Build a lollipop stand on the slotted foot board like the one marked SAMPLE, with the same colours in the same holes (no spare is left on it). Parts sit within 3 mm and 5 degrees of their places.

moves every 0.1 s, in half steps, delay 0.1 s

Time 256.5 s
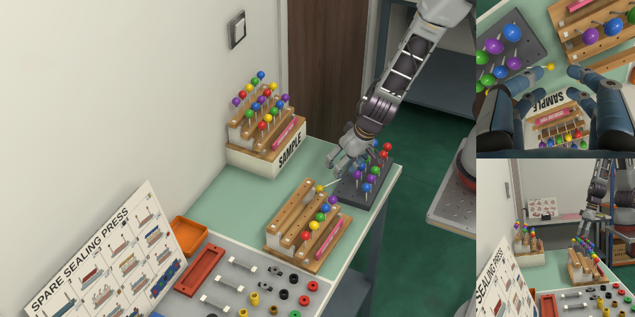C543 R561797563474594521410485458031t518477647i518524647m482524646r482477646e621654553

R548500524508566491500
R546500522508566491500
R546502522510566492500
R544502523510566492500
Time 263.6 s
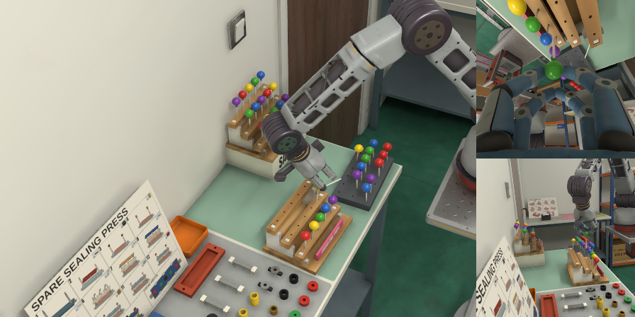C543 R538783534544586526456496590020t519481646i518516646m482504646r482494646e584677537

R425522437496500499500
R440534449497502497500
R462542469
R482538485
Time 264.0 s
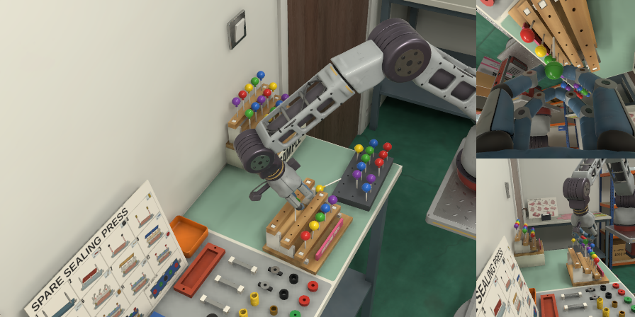C543 R524788522546586524456498590020t519481646i518516646m482504646r482494646e574690531

R494524496
hold
R500500500498500501500
hold
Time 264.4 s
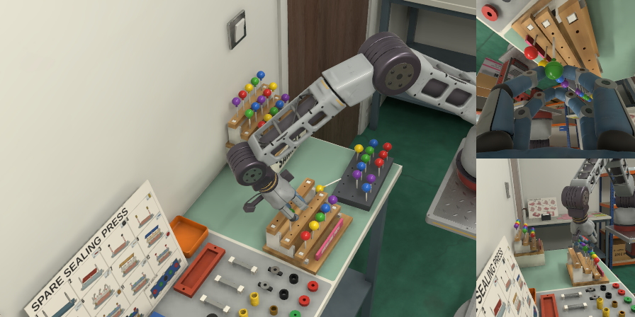C543 R522792521546586524457498590020t519481646i518516646m482504646r482494646e572692531

hold
R497508499
R497514497
R497514499
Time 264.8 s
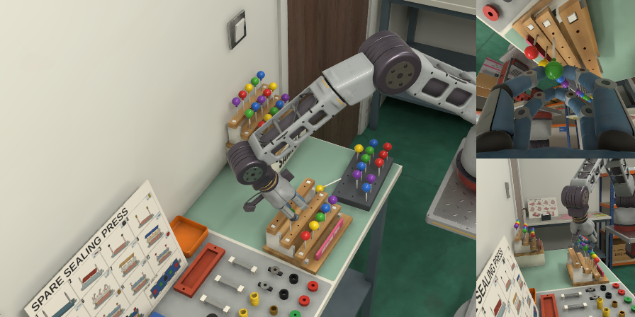C543 R522793521546586523457499590020t519481646i518516646m482504646r482494646e572692531

R502506499
hold
hold
hold
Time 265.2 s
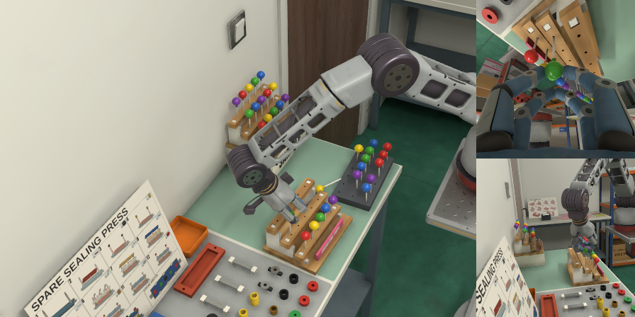C543 R522795521546586523457499590020t519481646i518516646m482504646r482494646e572693530

R500502500
R501504502
R503506501
R503506501
R503506501
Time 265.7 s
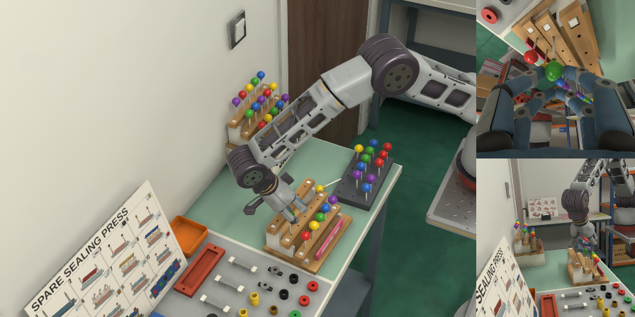C543 R523795521546586523457499590020t519481646i518516646m482504646r482494646e572693530

R503506501t500510497i500487496
R503506501
R500508500
R500508500t500507498i500490497m500488495r500511495
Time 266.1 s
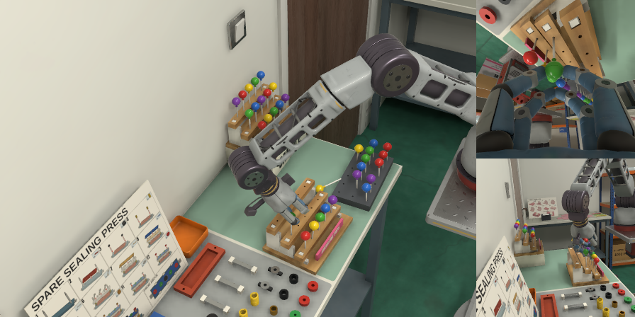C543 R523797521546586523457499590020t519481646i518517646m482504646r482494646e571693530

R499508496504500499500t500502499i500496499m500496498r500504498
R499506492508500499500t500499500i500500499m500501500r500499500
R499508490511500501500
R499506492511500502500t500499500i500501500m500501500r500499500
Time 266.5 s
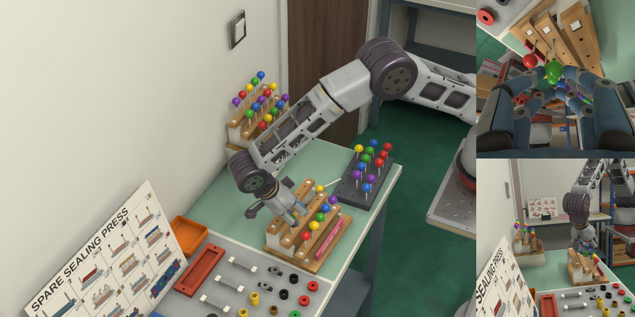C543 R523798520546585526457496590022t519480646i518518646m482506647r482492646e570695528

R500506494i500501500
R501504496504500501500t500497500i500503500m500502500r500497500
Rt500493500i500507500m500508500r500492500
Ri500506500m500512500r500488500
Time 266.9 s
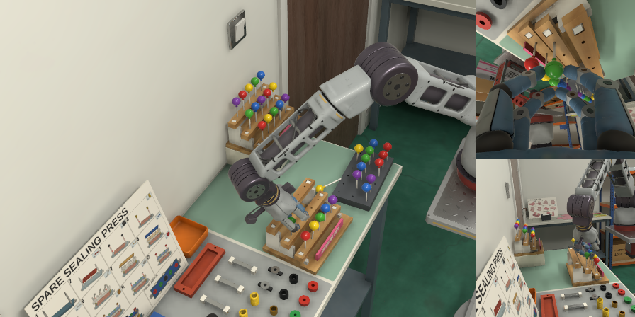C543 R523799519545584530457491590029t519476646i518521646m482508647r482489646e570696527

Rt500497500i500503500m500514500r500488500
Rm500511500
Rt500502500r500495500
R505488502500498500500t500502500
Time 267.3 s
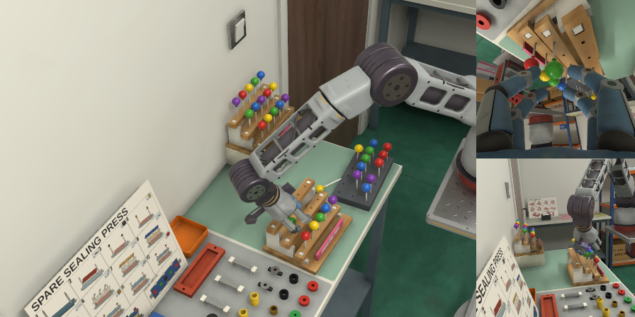C543 R523799520545584530457491590035t519473646i518524646m482521647r482478646e570696527

R511470509503496501500t500503500
R533466522503490501500
R559486543504480499500t500502500
R582506559505474496500
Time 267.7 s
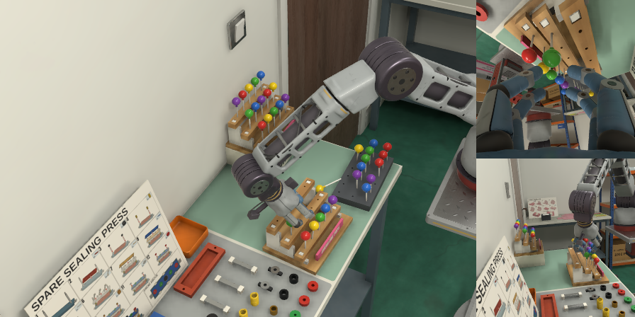C543 R527794523544584533452490587032t519476646i518524646m482523647r482476647e576688528

R590514564507470496500
R590514566505468496500
R590514566502468495500
R590514566500468494500
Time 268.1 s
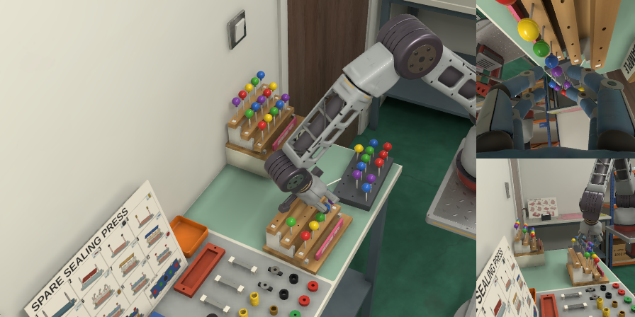C543 R545797536537581545435489575032t519477646i518524646m482523647r482476647e585678531

R590514566500468494500
R591512568498470494500
R591512568496472493500
R586512566493474492500
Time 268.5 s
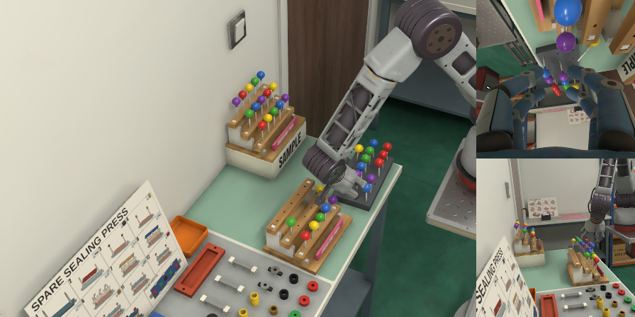C543 R563800550530580551420492560032t519477646i518524646m482523647r482476647e594669535

R580514559493476492500
R560518545494484494500
R534528526497492497500
R512528511
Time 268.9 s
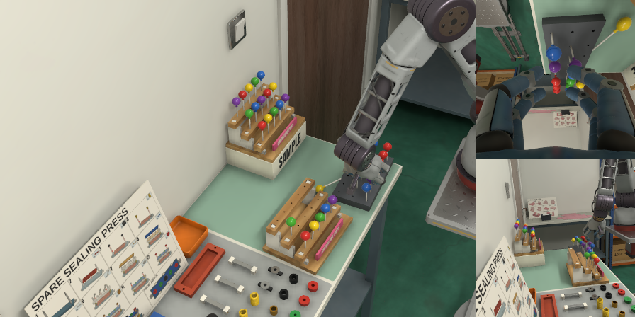C543 R577803561527582551412499548032t519477646i518524646m482523647r482476647e597666539

R504518501
R502504499
hold
hold
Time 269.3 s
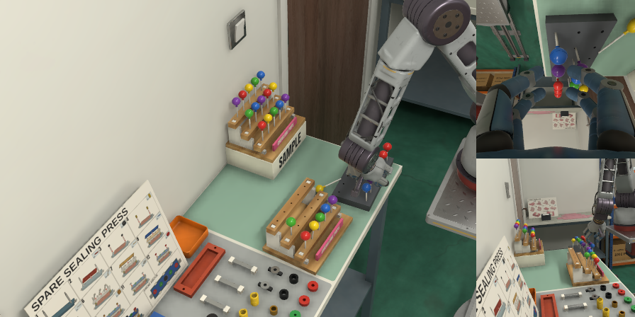C543 R578806561527581551412499548032t519477646i518524646m482523647r482476647e596667539

R494512502497498499500
R489524504
R491530503
R496526499
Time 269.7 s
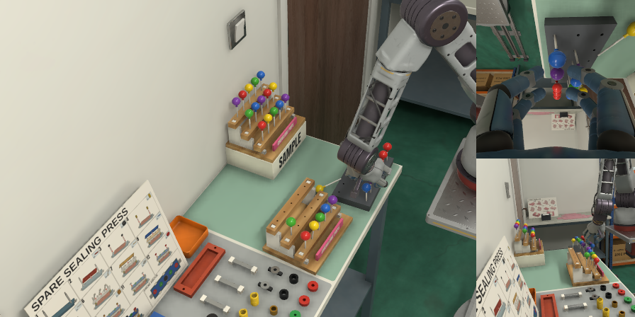C543 R576810562527582551412500547032t519477646i518524646m482523647r482476647e592670539

R499516498
hold
R500500500
Rt500501500i500499500m500498500r500502500
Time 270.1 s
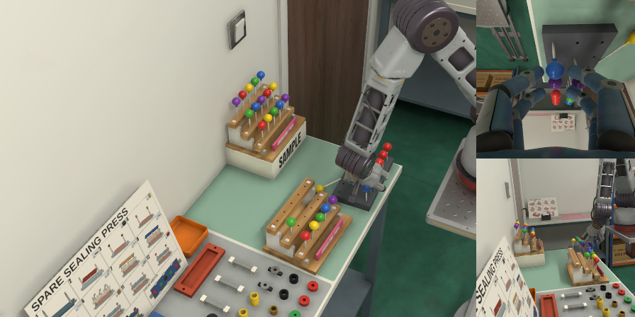C543 R576812562527582551412500547031t519477646i518524646m482523647r482477647e590671538

Rt500504500i500496500m500495500r500505500
Rt500504500m500495500
Rt500504500i500496500m500495500r500505500
Rt500504500i500496500m500495500r500505500
Rt500504500i500496500m500495500r500505500
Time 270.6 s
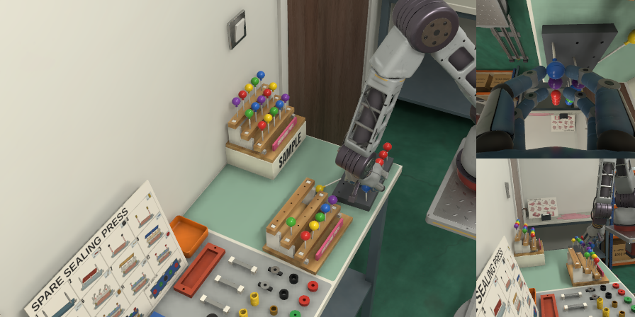C543 R576812562527582551412500547023t519481647i518520646m482517647r482482647e590671538

Rt500499500i500501500m500495500r500505500
Rm500495500r500505500
Rm500495500r500505500
Rm500495500r500505500
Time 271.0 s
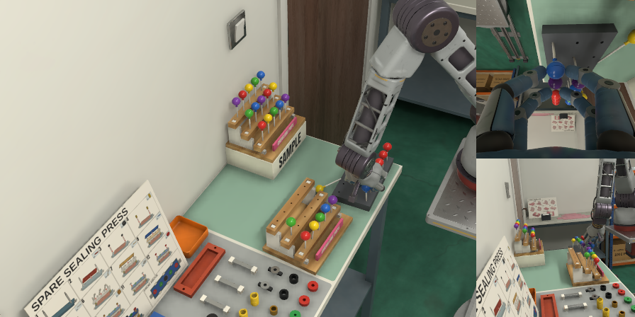C543 R576812562527582551412500547025t519480647i518521647m482512647r482488647e591671538

Rm500494500r500505500
Rm500494500r500505500
Rr500505500
Rt500505498i500494498m500495497r500505497
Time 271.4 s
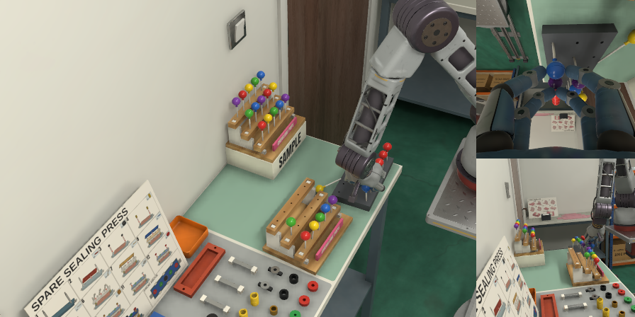C543 R576812562527582551412500547025t519480647i518521647m482506647r482493647e590671538

Rt500501500i500499500m500498499r500502499
Rt500501500r500503499
Rt500502500i500495499m500493498r500507498
Rt500507497i500489496m500487494r500513494
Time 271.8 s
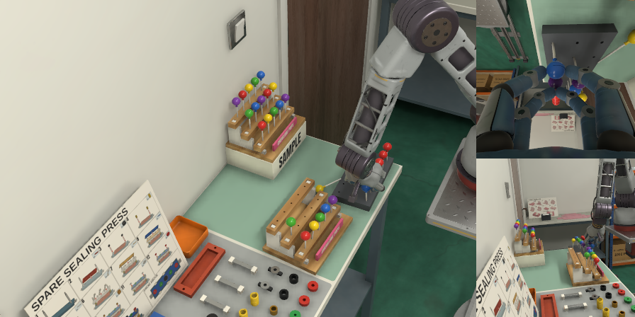C543 R576812562527582551412500547022t519482646i518520646m482506647r482494647e590671538

Rt500510496i500485494m500483491r500516492
Ri500487495
Ri500487496m500484492
hold
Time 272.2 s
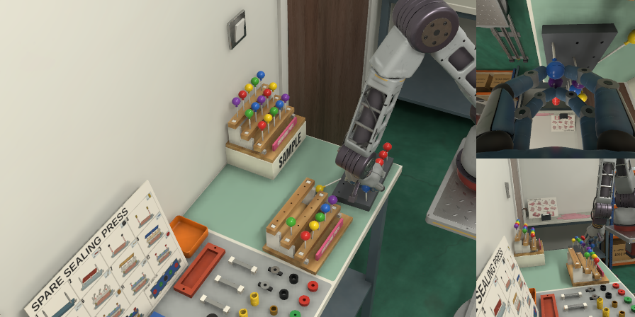C543 R576812562527582551412500547020t519483646i518518646m482505646r482494646e590671538

hold
R500476500
R497450499501502502500
R492420494501512508500
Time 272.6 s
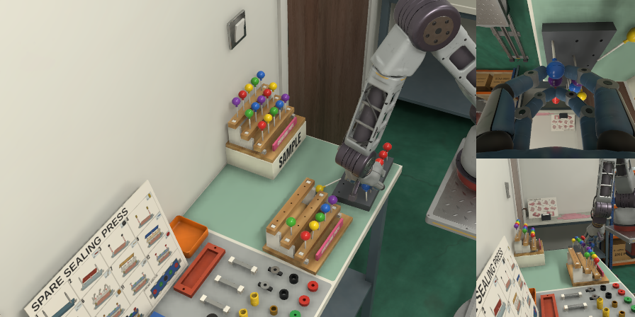C543 R576807562527582551412499547020t519483646i518518646m482505646r482494646e594668539

R483408489501522515500
R472402480502528518500
R459410472502530518500
R440432459500530513500
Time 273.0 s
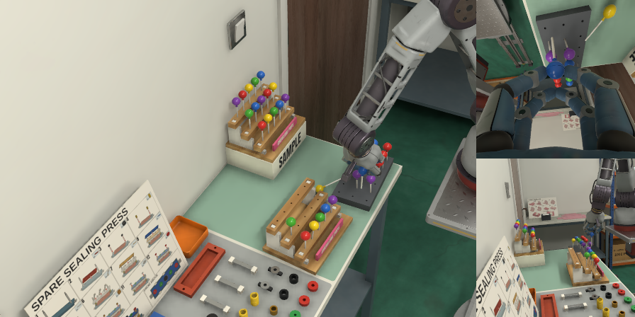C543 R569787557525585546424488563020t519483646i518518646m482505646r482494646e609659543

R424456450500530506500
R412482441501526502500
R410496440498526501500
R408502441497524499500
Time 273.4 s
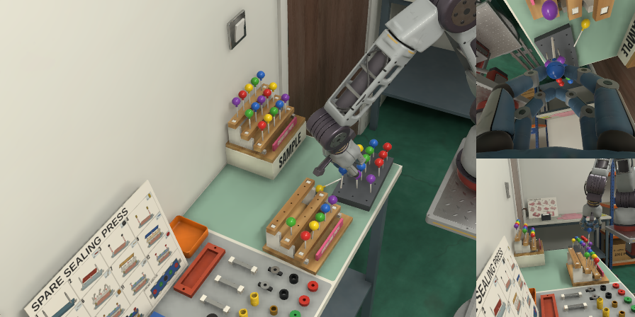C543 R555783546531586541435487575020t519483646i518518646m482505646r482494646e601664540

R408502441496524499500
R409502438494522500500
R412506441494524500500
R422522451494522496500
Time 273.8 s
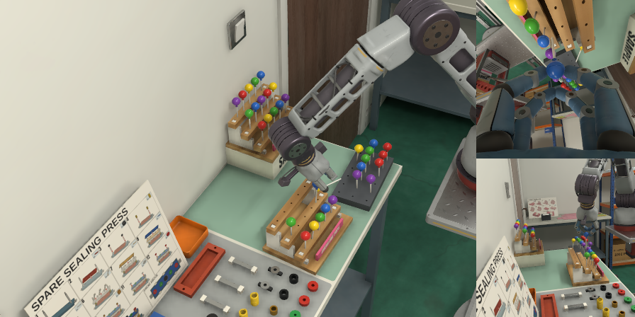C543 R537784534538587533448491585020t519483646i518518646m482505646r482494646e587675536

R438538460496518493500
R462546477498512494500
R482540489499506496500
R495524498
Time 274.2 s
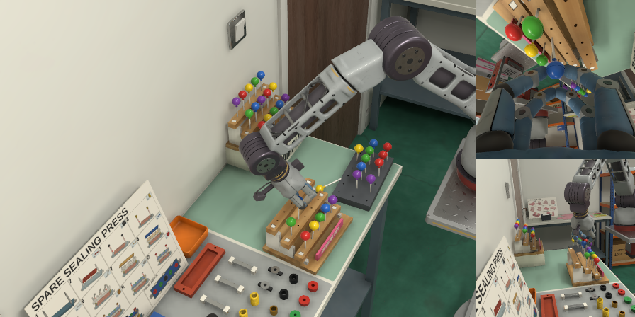C543 R528791528544585527456494590020t519483646i518518646m482505646r482494646e576686533

hold
hold
hold
hold
R499506498503500503500
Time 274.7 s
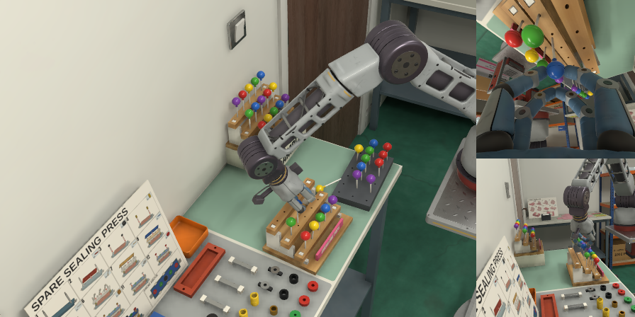C543 R528793528544585527456494590020t519483646i518518646m482505646r482494646e576686533

R497510497
R499512496503500503500
R500508500
hold
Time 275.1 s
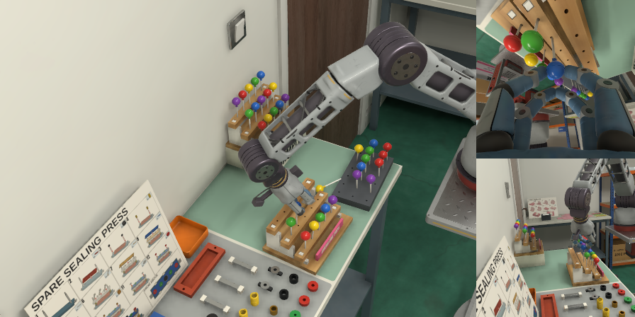C543 R527794528543586529456492590020t519483646i518518646m482505646r482494646e576687532

hold
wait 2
R503502501
R504506501
R504506501
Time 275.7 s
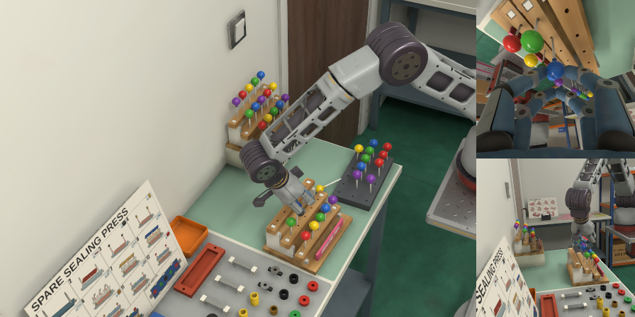C543 R528795528543586529456492590020t519483646i518518646m482505646r482494646e576687532

R503506501
R503504501
R500506500
R500506500
